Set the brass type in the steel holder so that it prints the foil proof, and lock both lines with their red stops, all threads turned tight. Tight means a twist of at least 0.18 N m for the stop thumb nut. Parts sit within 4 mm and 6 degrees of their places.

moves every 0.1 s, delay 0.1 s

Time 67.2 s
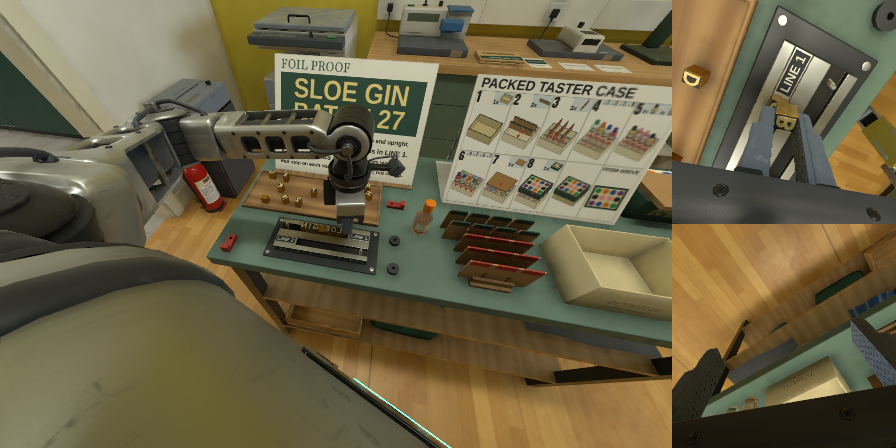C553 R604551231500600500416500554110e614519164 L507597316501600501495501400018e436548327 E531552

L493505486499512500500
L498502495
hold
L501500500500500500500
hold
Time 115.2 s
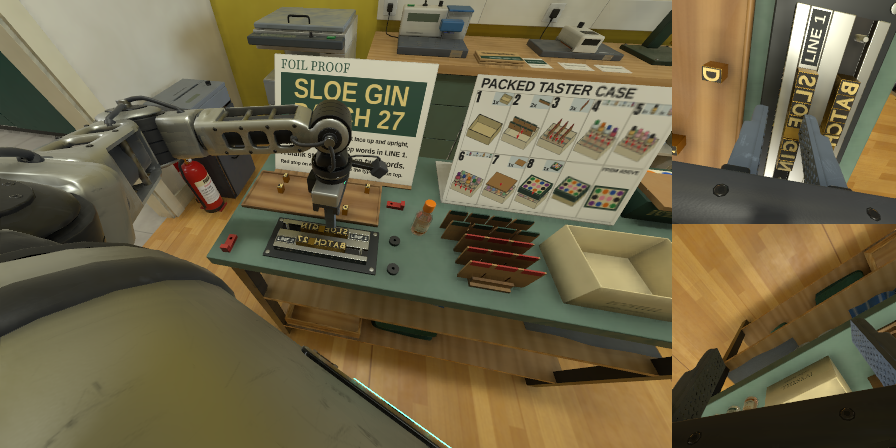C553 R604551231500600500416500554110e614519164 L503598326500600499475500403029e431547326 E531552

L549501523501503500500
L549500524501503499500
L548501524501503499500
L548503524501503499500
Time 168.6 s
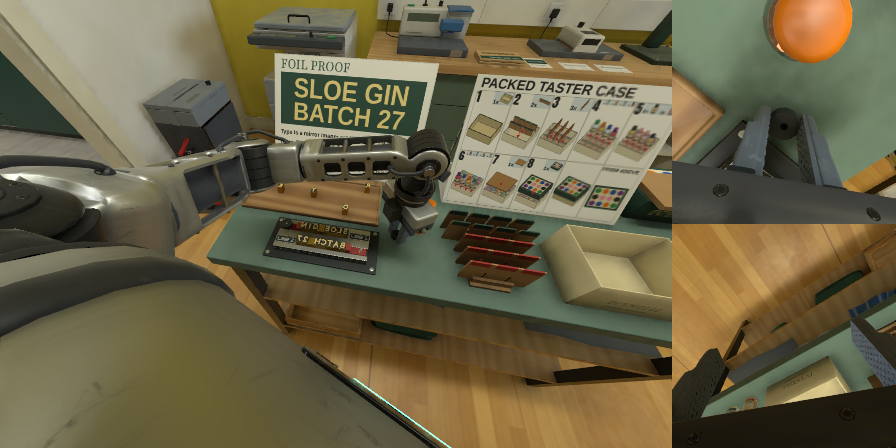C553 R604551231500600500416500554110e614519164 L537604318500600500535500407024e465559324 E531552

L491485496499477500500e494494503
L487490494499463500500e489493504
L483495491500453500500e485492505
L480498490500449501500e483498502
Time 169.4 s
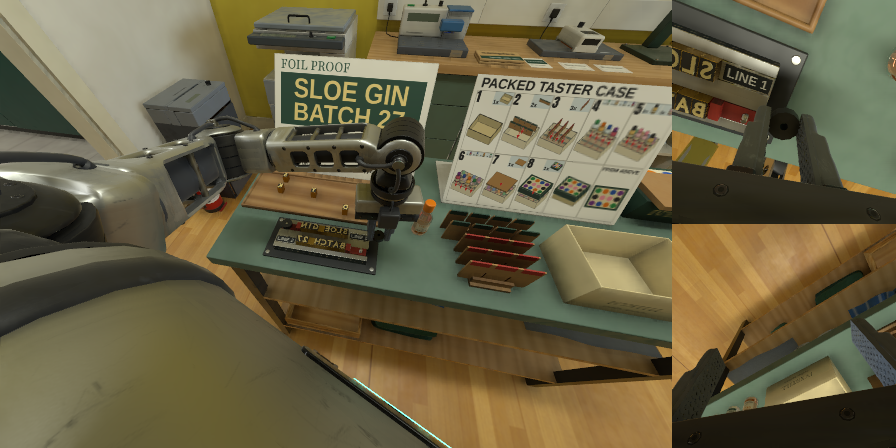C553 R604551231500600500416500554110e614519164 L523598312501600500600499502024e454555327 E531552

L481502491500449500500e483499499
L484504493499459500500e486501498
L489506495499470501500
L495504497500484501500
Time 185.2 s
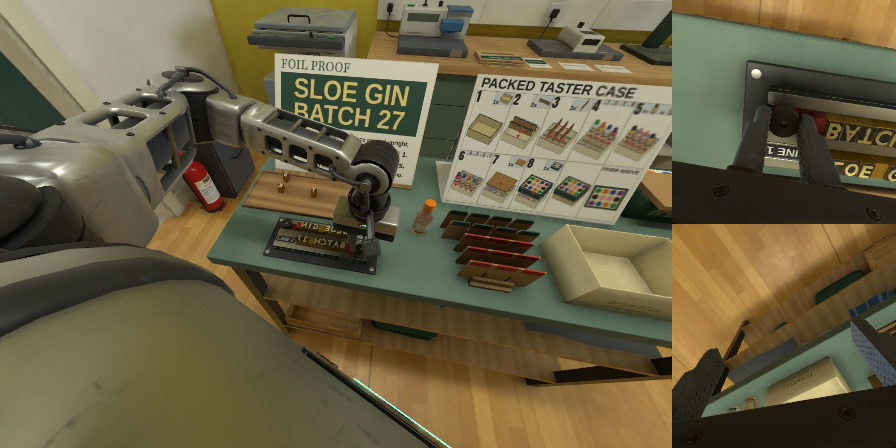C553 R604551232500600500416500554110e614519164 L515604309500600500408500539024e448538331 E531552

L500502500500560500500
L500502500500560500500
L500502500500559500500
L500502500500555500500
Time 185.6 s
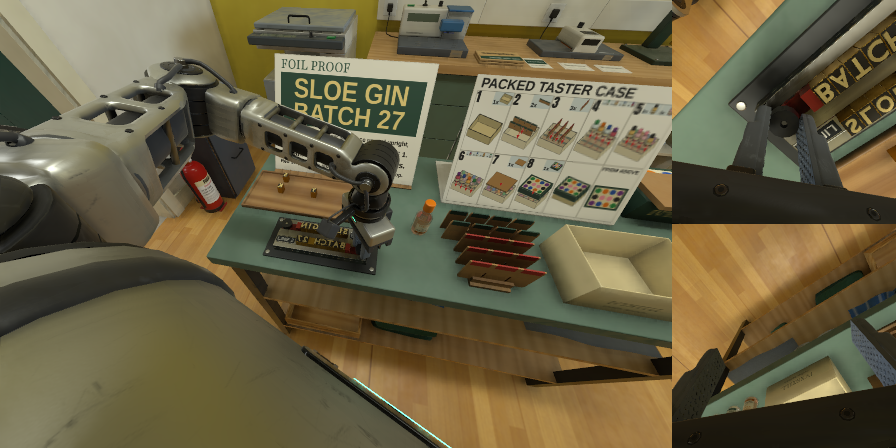C553 R604551231500600500416500554110e614519164 L515604309500600500472500596024e448536332 E531552

L500502500501535500500
hold
hold
L500502500500501500500
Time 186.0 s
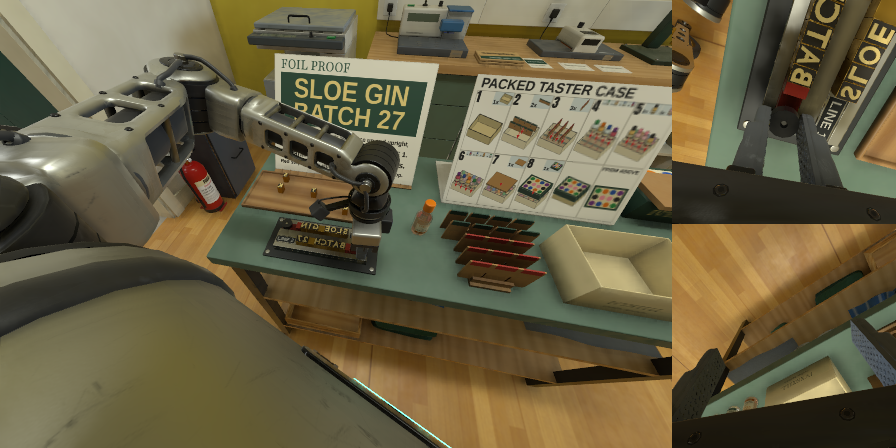C553 R604551231500600500416500554110e614519164 L515604308500600500513500599024e449534332 E531552

hold
hold
L500502500500500500510
L500502500500500500506
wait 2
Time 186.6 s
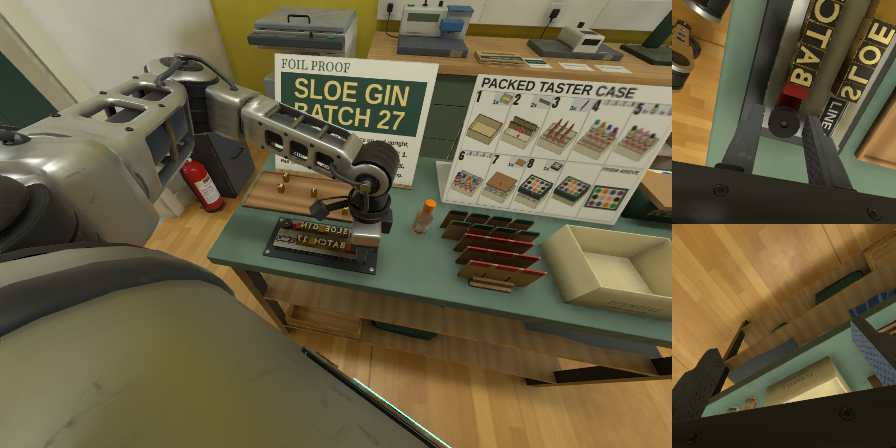C553 R604551232500600500416500554110e614519164 L515604309500600500513500599031e449535332 E531552

hold
L500496500
L500493500500496500500
L500495500500476500500
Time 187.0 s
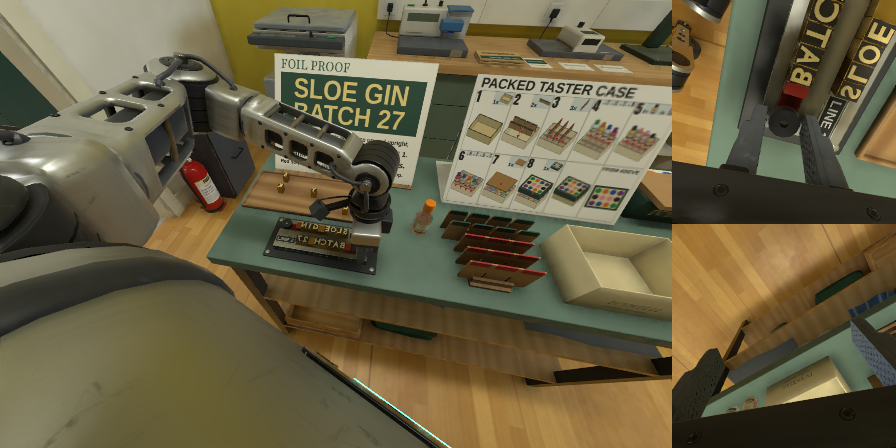C553 R604551231500600500416500554110e614519164 L515603308500600500513500599030e449534332 E531552

L500498500500454500500e500500500
L500500500500444500500
L500500500500442500500
L500500500500441500500
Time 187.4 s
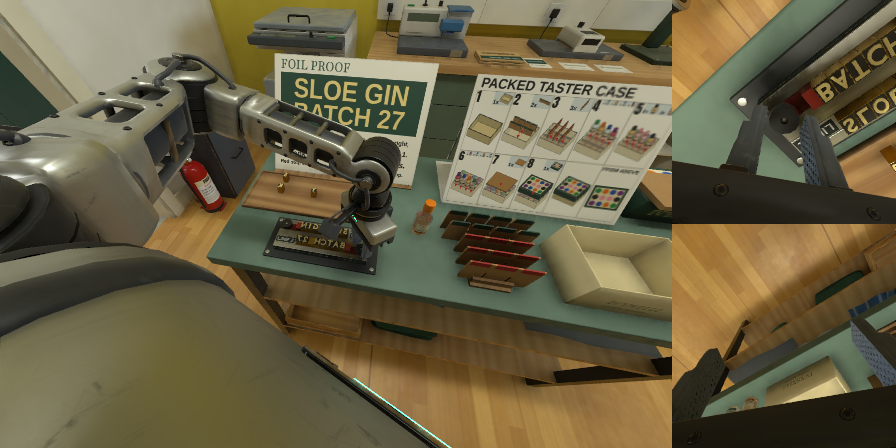C553 R604551231500600500416500554110e614519164 L515603308500600500447500585030e448534332 E531552

L500500500500441500500
L500500500500442499500
L499501500500442499500
L500500500499442500500e500504499
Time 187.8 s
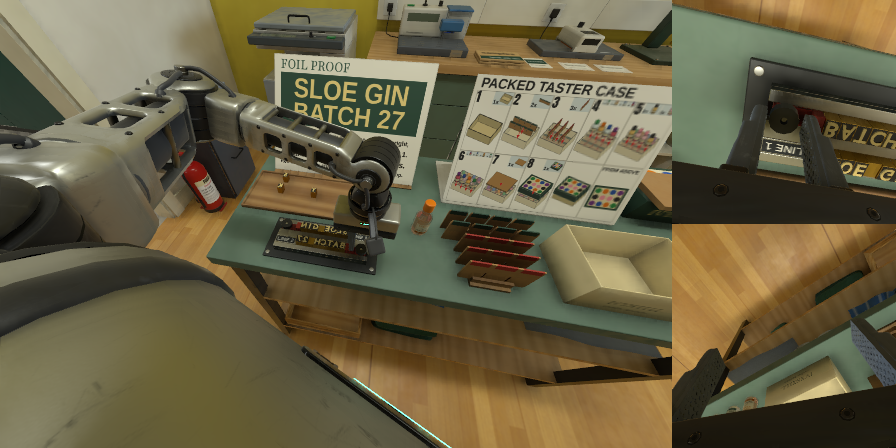C553 R604551231500600500416500554110e614519164 L515603308500600500401500513030e447538331 E531552

L500500500499442500500
L501500500500442500500
L500501500500442500500
L500500500500442500500
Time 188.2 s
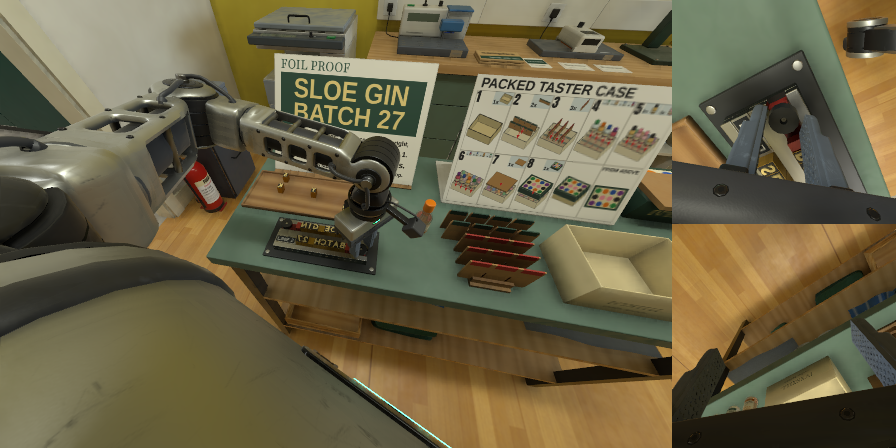C553 R604551231500600500416500554110e614519164 L515603308500600500427500431030e447540331 E531552

L500500500500441500500
L500500500500441500500e499504499
L500500500500442500500
L500500500500442500500
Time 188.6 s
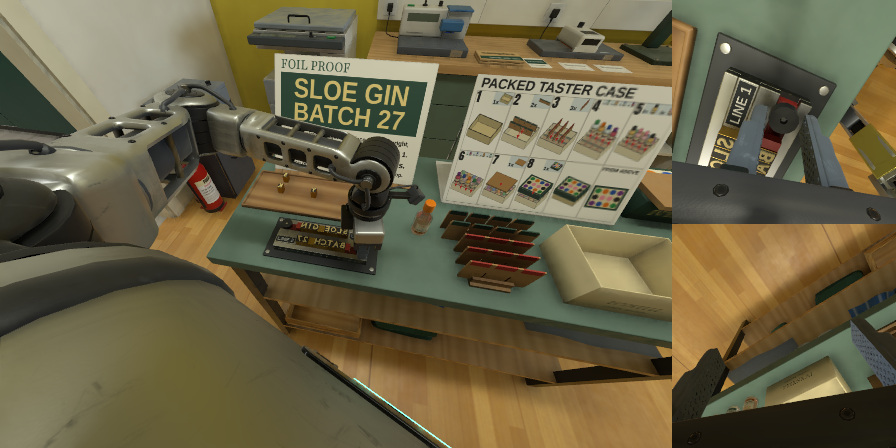C553 R604551231500600500416500554110e614519164 L515603308500600500508500400030e446543330 E531552

L500500500500442500500
L500500500500442500500
L500500500500442500500
L500500500500442500500e500504499
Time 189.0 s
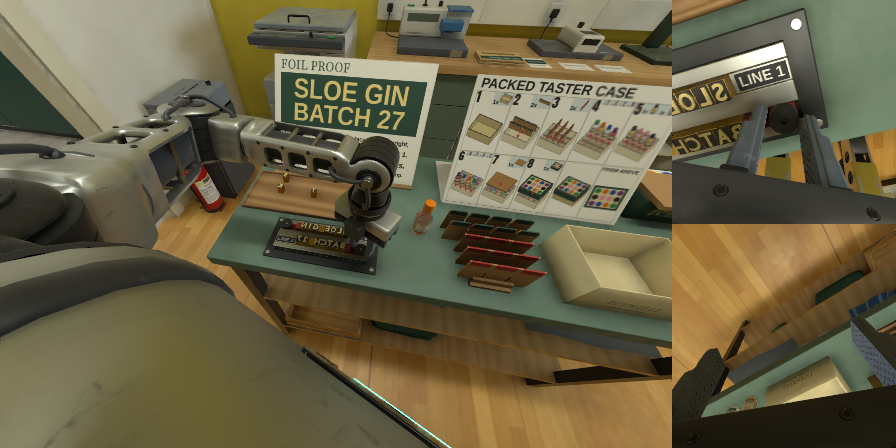C553 R604551231500600500416500554110e614519164 L515603308500600500582500443030e446547329 E531552

L500500500500442500500
L500500500500442500500
L500501499500442500500
L500500500500441500500
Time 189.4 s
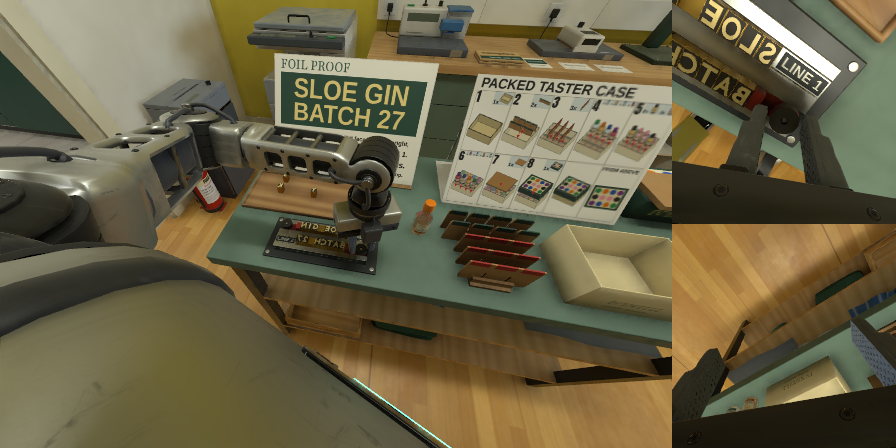C553 R604551231500600500416500554110e614519164 L515603308500600500596499527030e446549328 E531552

L500500500499445500500
L500504500499466500500
L500508500500489500470
hold
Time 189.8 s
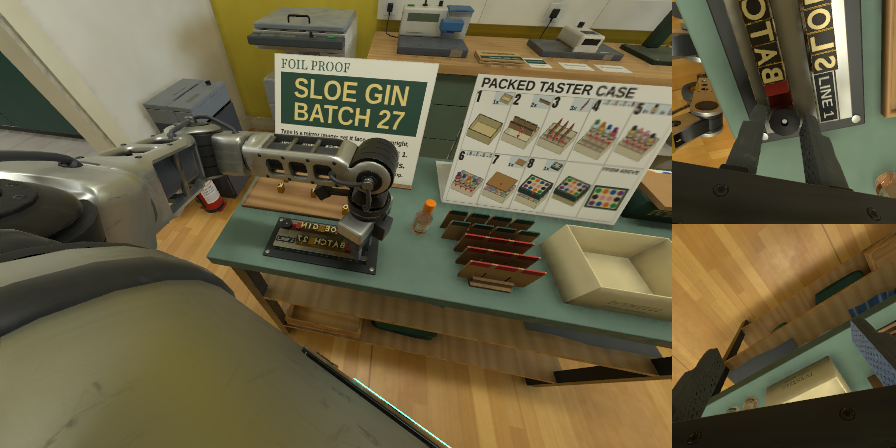C553 R604551231500600500416500554110e614519164 L515604308500600500561500579030e445553327 E531552

hold
hold
L500501500500504500500
L500501500500524500500
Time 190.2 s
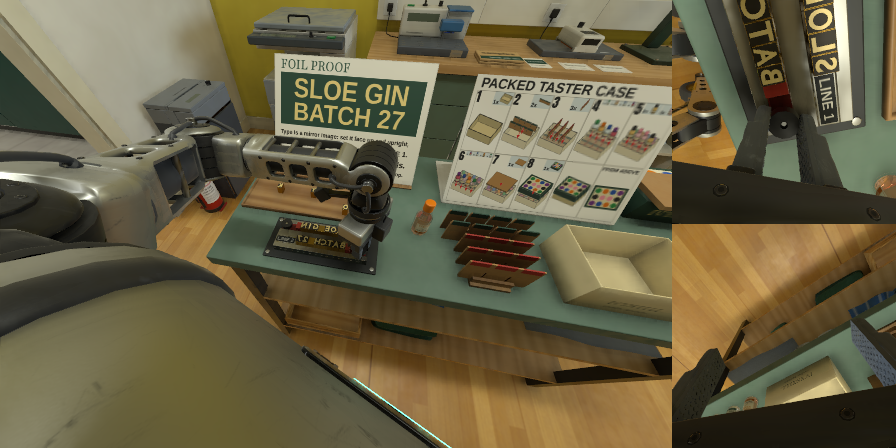C553 R604551231500600500416500554110e614519164 L515604308501600500562500579024e445554327 E531552

L500501500500547500500
L500501500500557500500e501489504
L500501500500558500500
L500501500501558500500
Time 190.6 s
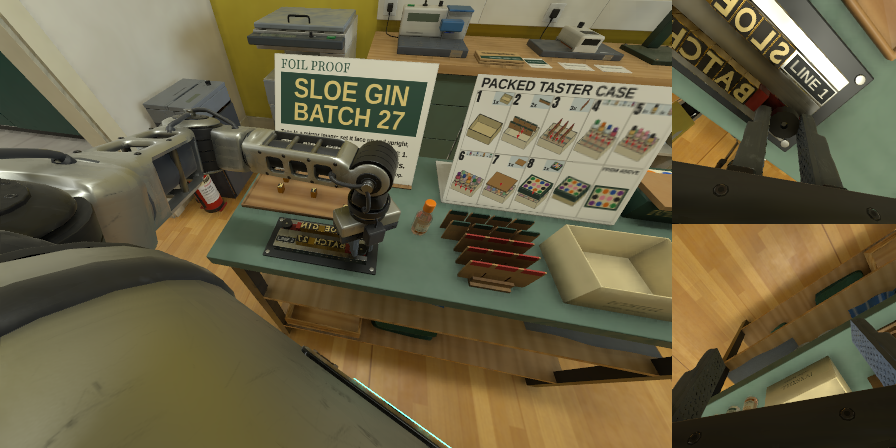C553 R604551231500600500416500554110e614519164 L515604308500600500598500521024e446551328 E531552

L500501500501559500500
L500501500500559500500
L500501500500558500500
L500501500500558500500e501490503
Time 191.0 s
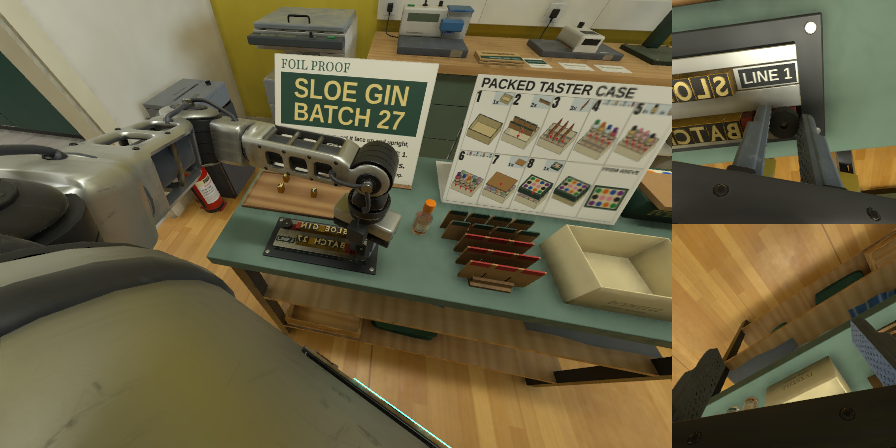C553 R604551231500600500416500554110e614519164 L515604308500600500578500438024e446548329 E531552

L500501500500558500500
L500501500500558500500
L500501500500559500500
L500501500500559500500
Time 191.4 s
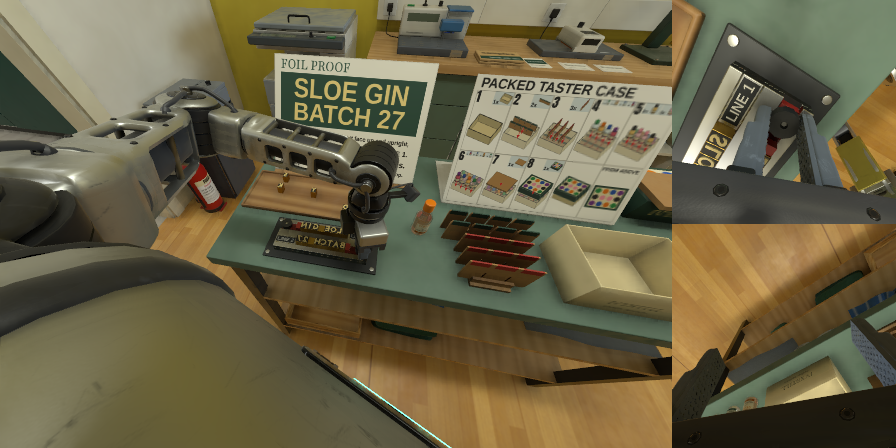C553 R604551231500600500416500554110e614519164 L515604308500600500501500400024e446544330 E531552

L500501500500558500500
L500501500501558500500e502491502
L500501500501559500500
L500501500500559500500
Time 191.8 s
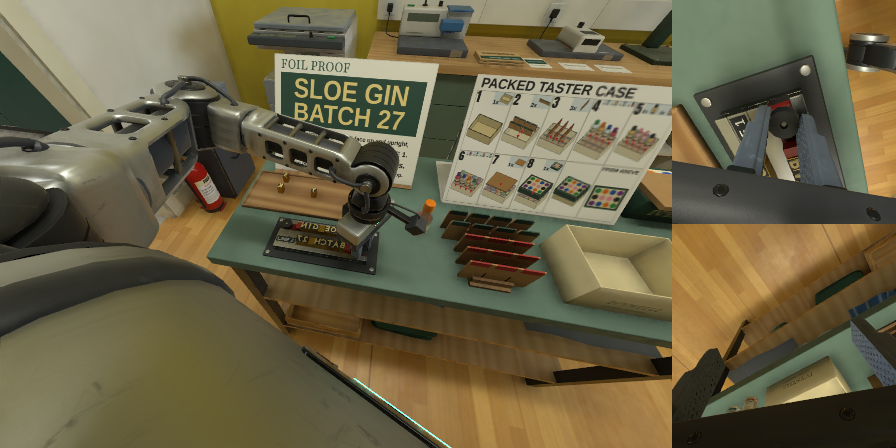C553 R604551231500600500416500554110e614519164 L515605308500600500423500436024e447541331 E531552

L500501500500559500500
L500501500500558500500
L500501500500558500500
L500501500500559500500e503493501
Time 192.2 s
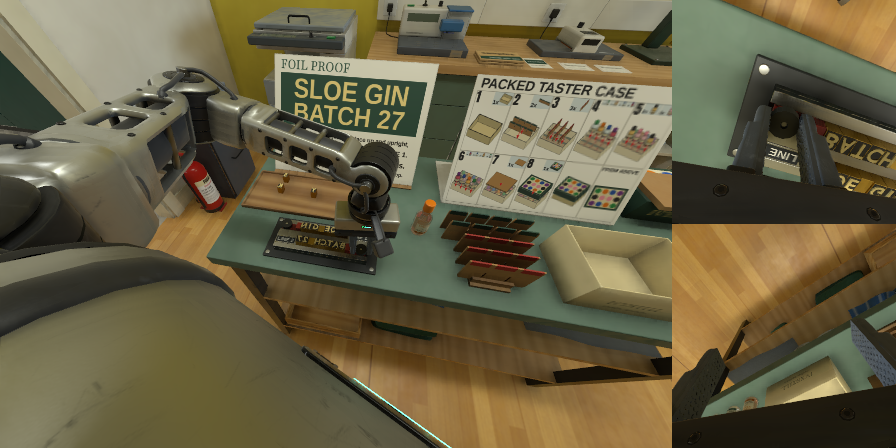C553 R604551231500600500416500554110e614519164 L515605308500600500402500519024e448538331 E531552

L500501500500559500500
L500501500500558500500
L500501500500558500500
L500501500500559500500e503492501
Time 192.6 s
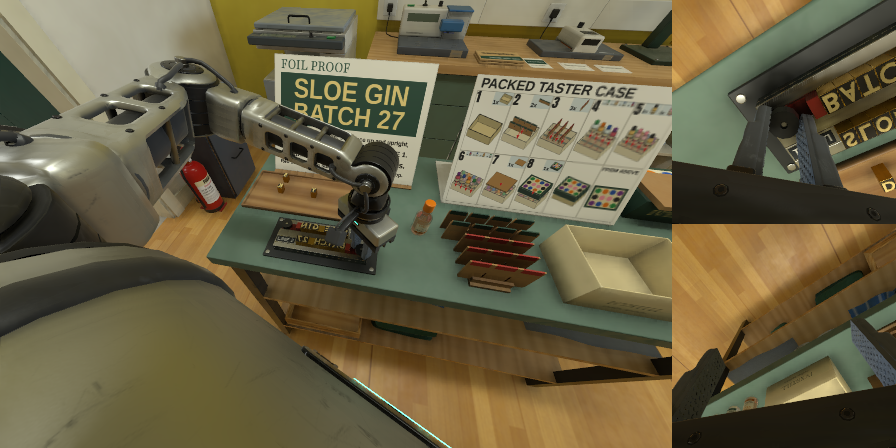C553 R604551231500600500416500554110e614519164 L515605308500600500453500588024e448535332 E531552

L500501500500555500500
L500501500500534500500
hold
hold
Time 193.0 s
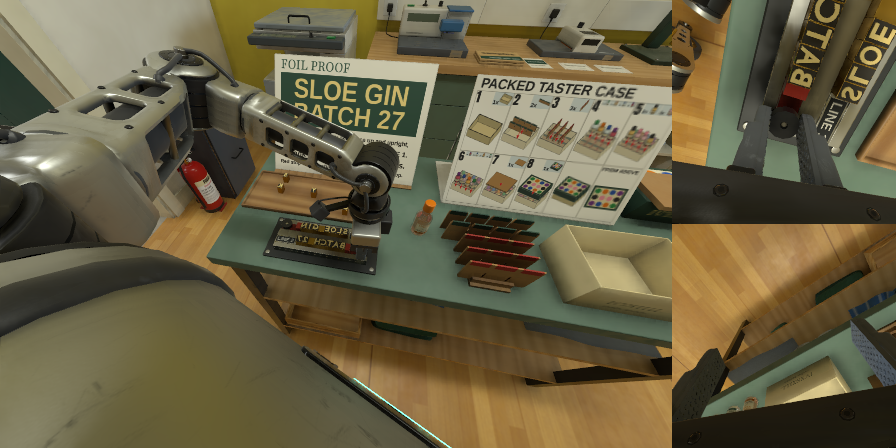C553 R604551231500600500416500554110e614519164 L515605308500600500515500599024e449533332 E531552

hold
L500501500500500500510
L500501500500500500506
L500501500
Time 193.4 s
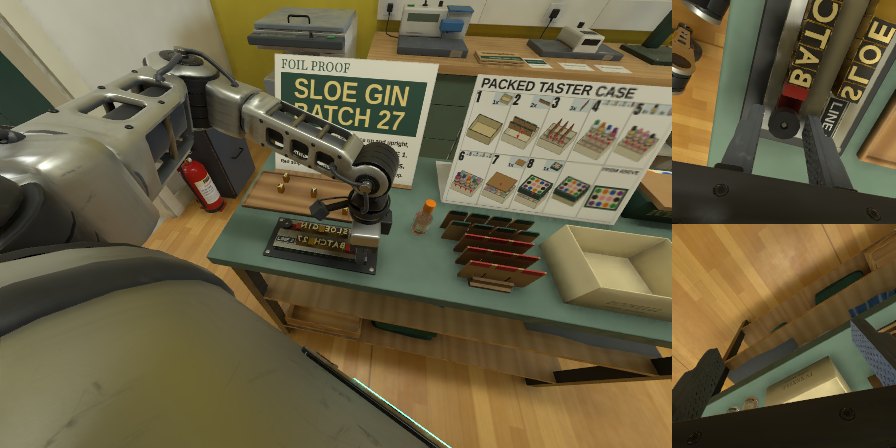C553 R604551231500600500416500554110e614519164 L515605308500600500515500599034e449533332 E531552

hold
L500497500
L500493500
L500492500500487500500
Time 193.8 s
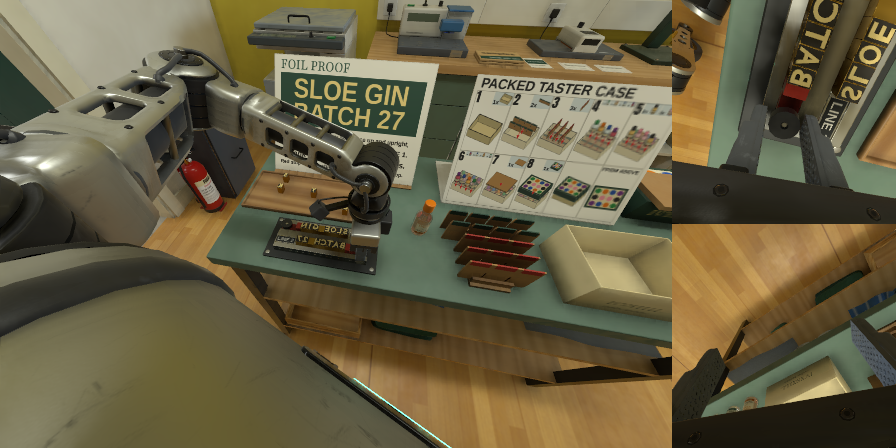C553 R604551231500600500416500554110e614519164 L515604308500600500515500599030e449533332 E531552

L500496500500463500500
L500499500500447500500
L500500500500442500500
L500500500500442500500e498503500
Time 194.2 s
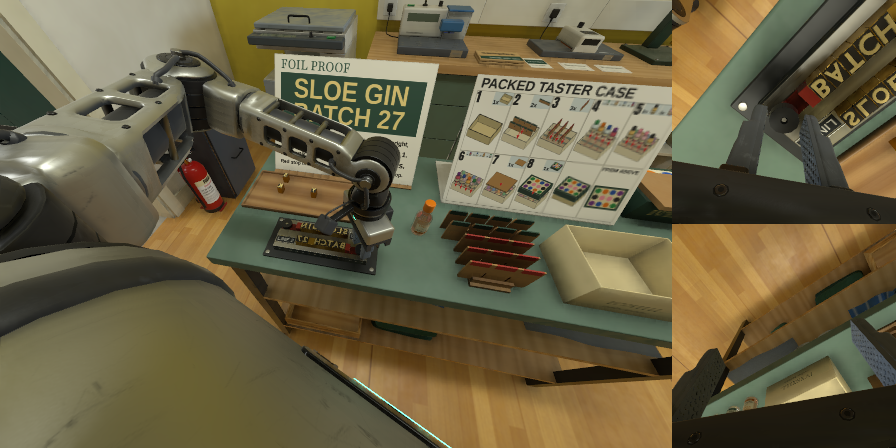C553 R604551231500600500416500554110e614519164 L515603308500600500458500591030e448533332 E531552

L500500500500442500500
L500500500500441500500
L500500500500441500500
L500501500500442500500
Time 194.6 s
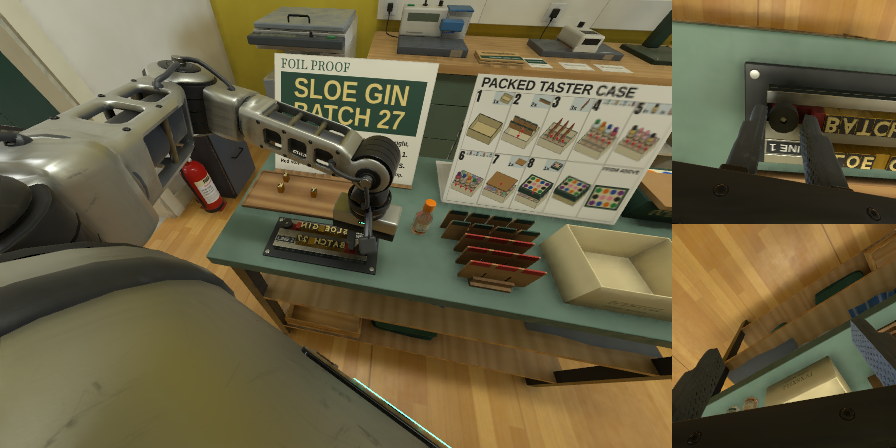C553 R604551231500600500416500554110e614519164 L515602308500600500403500524030e448535332 E531552

L501500500500442500500
L500500500500442500500e500504499
L500500500500442500500
L500501500500442500500
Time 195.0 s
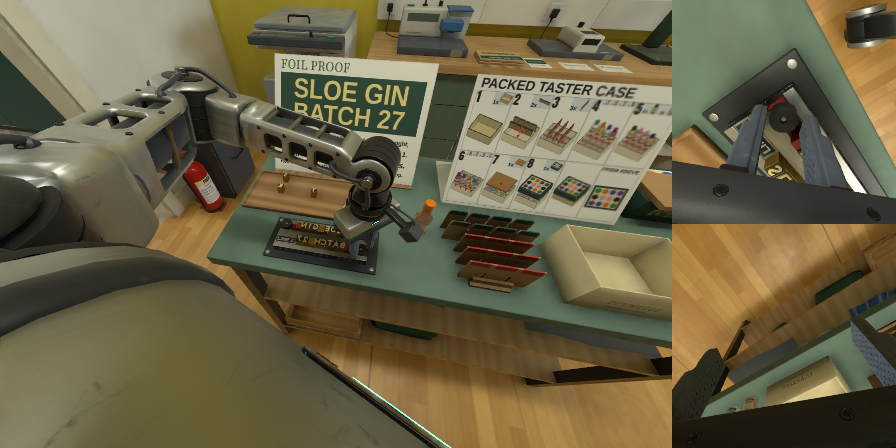C553 R604551231500600500416500554110e614519164 L515602308500600500420500440030e448538331 E531552

L500500500500442499500
L500500500500442500500e498503500
L500500500500441500500
L500500500500441500500
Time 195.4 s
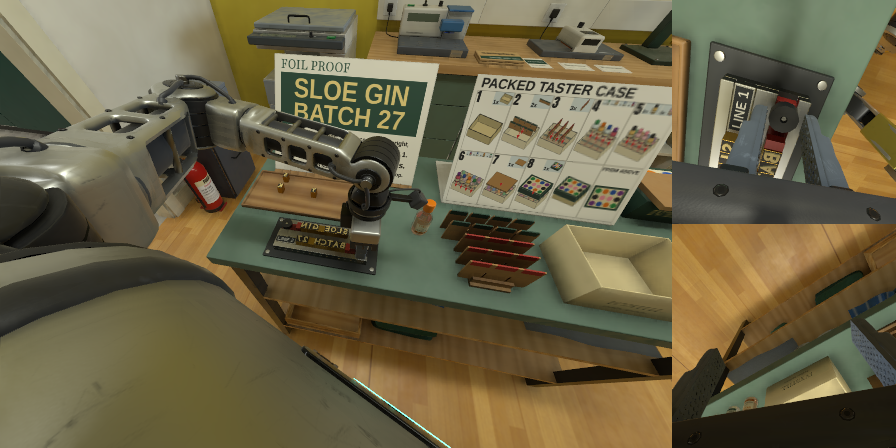C553 R604551231500600500416500554110e614519164 L515603308500600500495500400030e447540331 E532552

L500500500500442500500
L500500500500442500500
L500500500500442500500
L500500500500442500500
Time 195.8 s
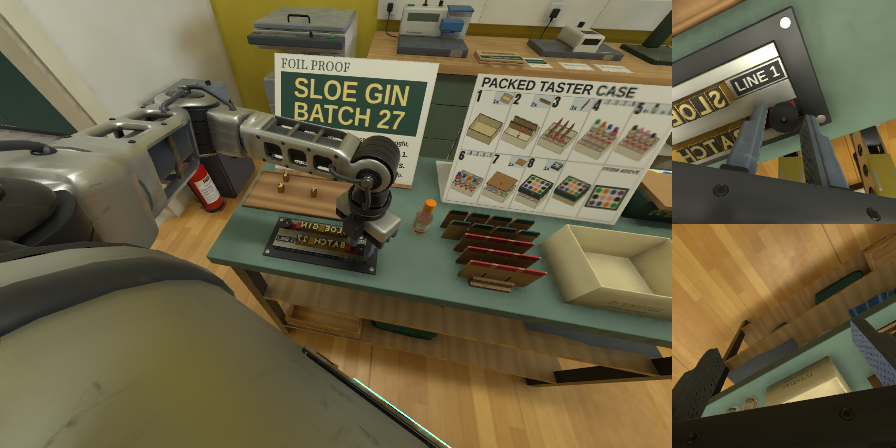C553 R604551231500600500416500554110e614519164 L515602308500600500575500433030e446544330 E531552

L500500500500442500500
L500500500500442500500e500505498
L500500500500442500500
L500500500500442500500
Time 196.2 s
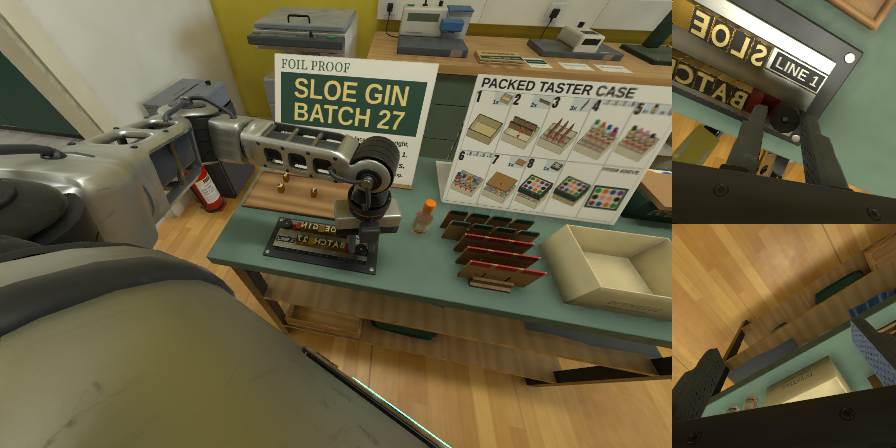C553 R604551231500600500416500554110e614519164 L515602308500600500599500515030e446547329 E531552

L500501500500442500500
L500503500500455500500
L500506500500478500500
L500507500500494500470
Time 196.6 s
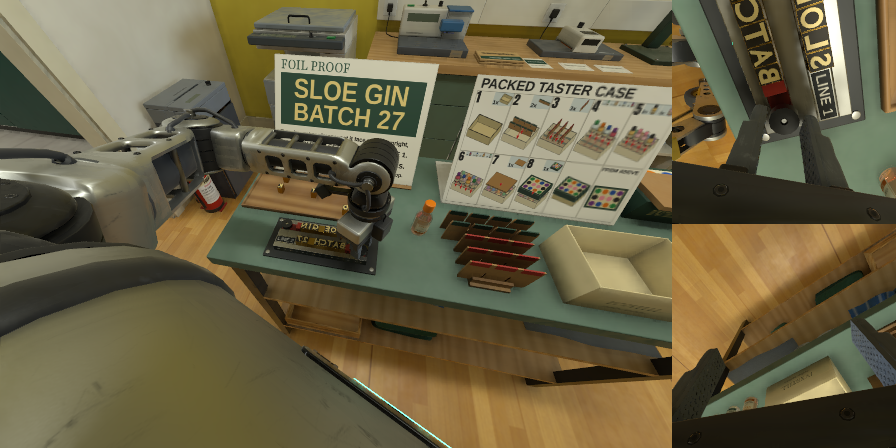C553 R604551231500600500416500554110e614519164 L515604308500600500563500577030e446551328 E531552

hold
hold
hold
L500502500500514500500e500495502
L500502500500536500500
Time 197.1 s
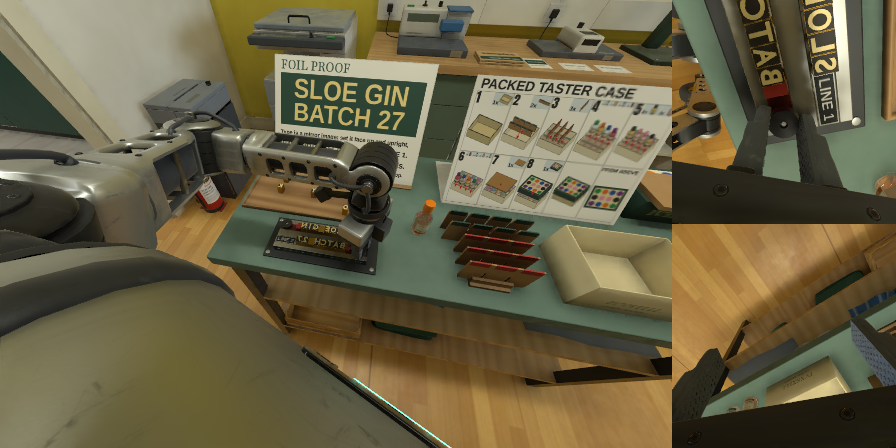C553 R604551231500600500416500554110e614519164 L515605309500600500562500579024e446552328 E531552

L500502500500552500500
L500502500500557500500
L500502499500557500500
L500502499500557500500
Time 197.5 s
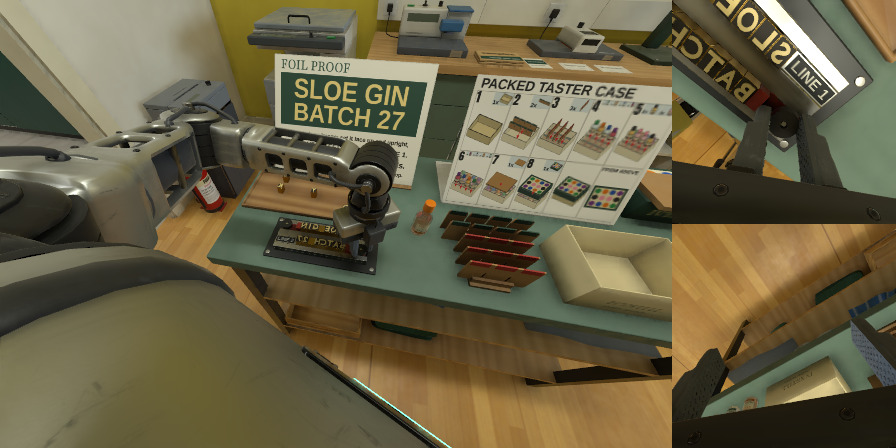C553 R604551231500600500416500554110e614519164 L515605309500600500597500523024e446549329 E531552

L500502499500558500500e502490503
L500502499500558500500
L500502500500558500500
L499502500500558500500
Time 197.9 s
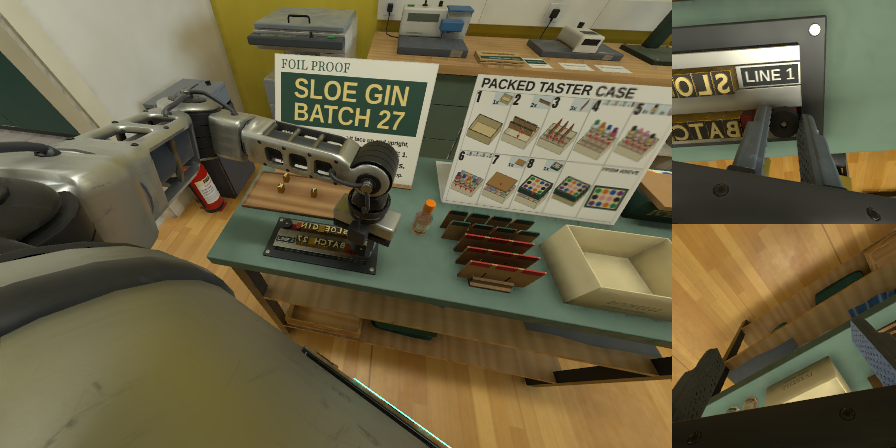C553 R604551231500600500416500554110e614519164 L515604309500600500581500442024e446545330 E531552

L499502500500558500500
L499502500500558500500
L499502500500557500500
L499502500501557500500e503490502
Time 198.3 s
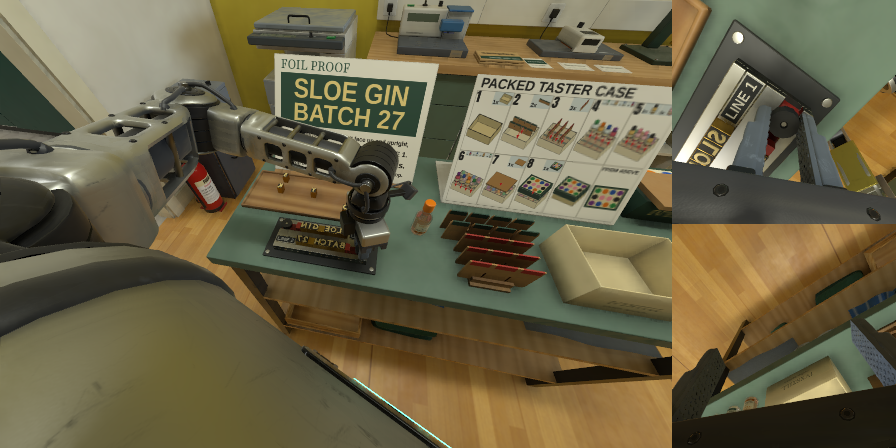C553 R604551232500600500416500554110e614519164 L515604309501600500509500400024e447542330 E531552

L499502500501558500500
L499502500500558501500
L499502500500558501500
L499502500500558500500
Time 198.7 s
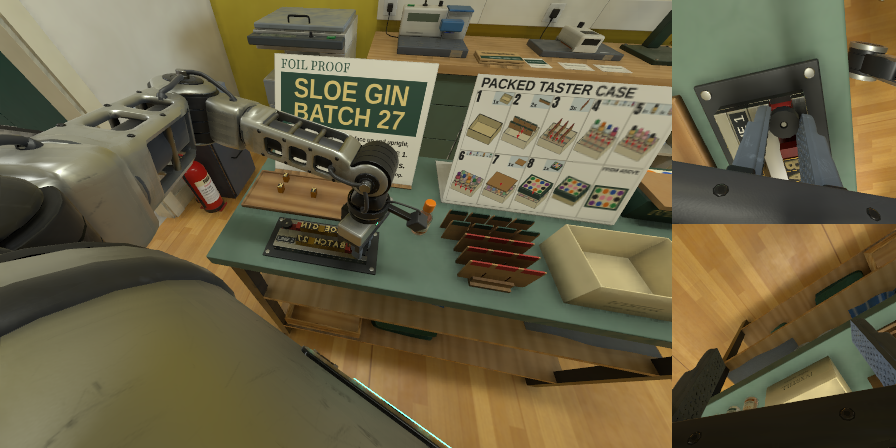C553 R604551231500600500416500554110e614519164 L515604308501600500430500428024e447539331 E531552

L500502500500557500500
L500502500500557500500
L500502500500558500500e503493501
L500502500501558500500
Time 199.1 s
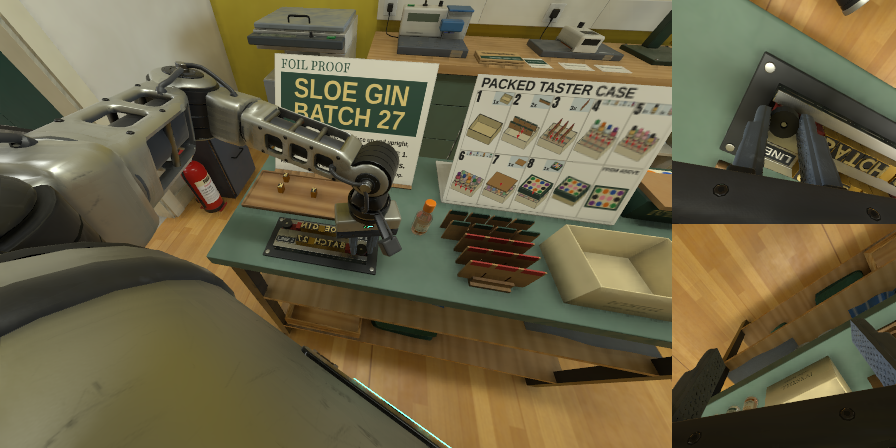C553 R604551232500600500416500554110e614519164 L515604308500600500400500506024e448537332 E532552

L500502500501558500500
L500502500500558500500
L500502500500545500500
L500501500500523500500
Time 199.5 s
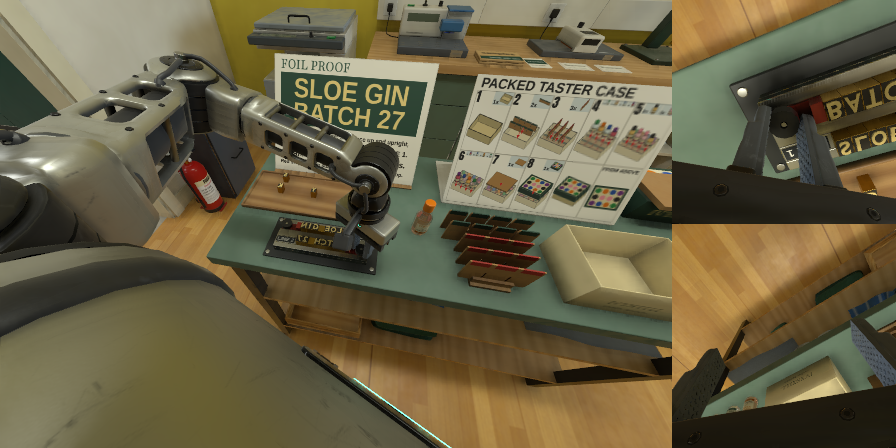C553 R604551231500600500416500554110e614519164 L515605309501600500439500579025e449534332 E531552

hold
hold
L499501500500518500500
L499501500500533500500e503494500
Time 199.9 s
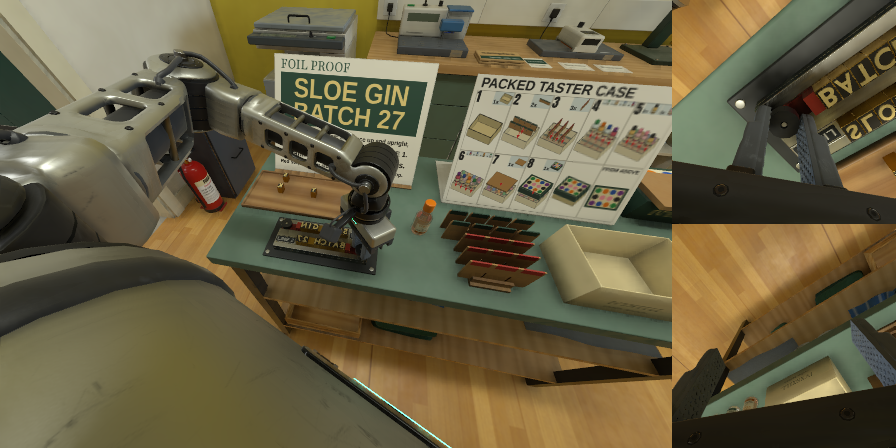C553 R604551231500600500416500554110e614519164 L515605308501600500455500589024e449533332 E531552

L500501500500524501500
L501501500500509500500
hold
hold
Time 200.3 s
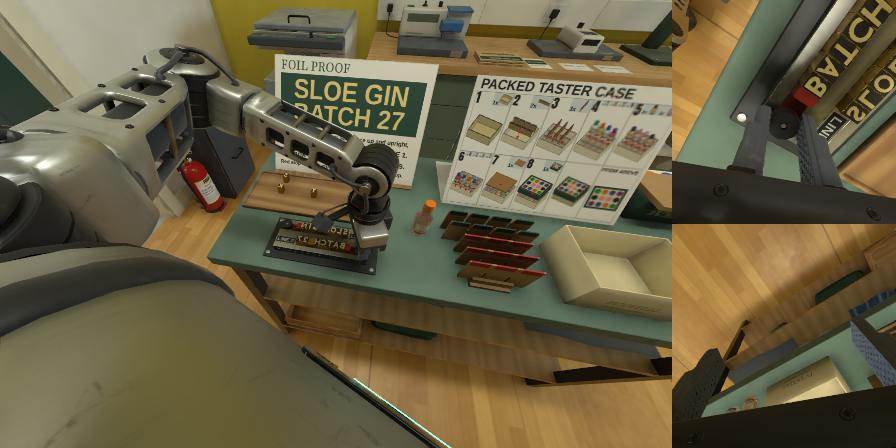C553 R604551231500600500416500554110e614519164 L515605308500600500485500599024e449532332 E531552

L500500500500500500510
L500500500500500500505
L500499500
L500492500
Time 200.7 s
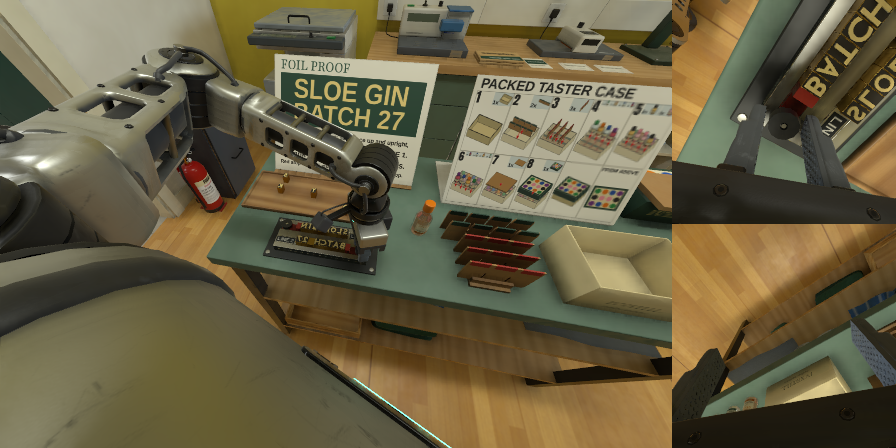C553 R604551231500600500416500554110e614519164 L515605308500600500486500599029e449532332 E531552

L500482500500499500500
L500475500500489500500
L500469499500477500540
L499457496500464500540
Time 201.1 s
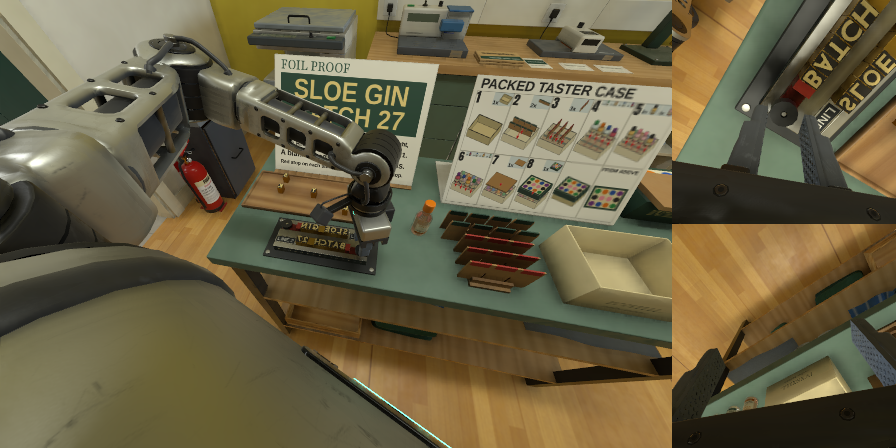C553 R604551231500600500416500554110e614519164 L515598308500600500479500598029e448529332 E531552

L499447495500456500540
L498453494500461500540e498475498
L498467495499471501527
L499483497499484501500
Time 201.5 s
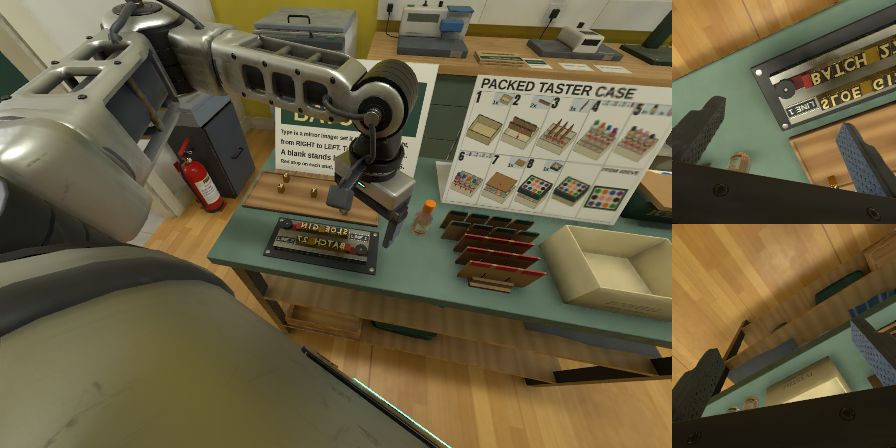C553 R604551231500600500416500554110e614519164 L515578306501600501429500571109e447520332 E531552

hold
L500500500
hold
hold
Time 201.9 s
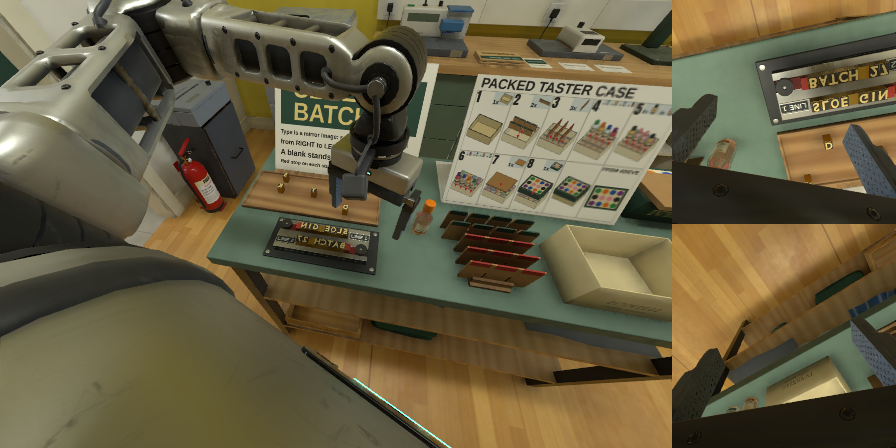C553 R604551231500600500416500554110e614519164 L514574306500600500420500560110e447517331 E531552

hold
hold
hold
hold
